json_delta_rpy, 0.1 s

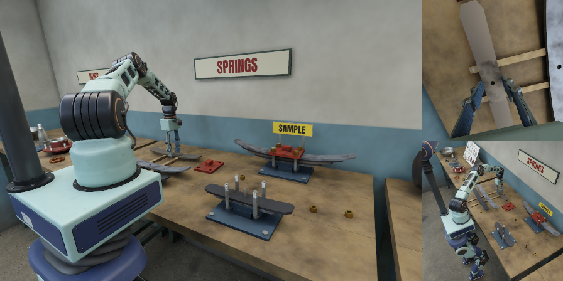R 596 335 37, -1 0 -100, -100 -1 1, 50. Base. Camera -233 -484 431, 79 54 -29, 55 -83 -6

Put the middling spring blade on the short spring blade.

{"arm": {"grip": 0.29}}
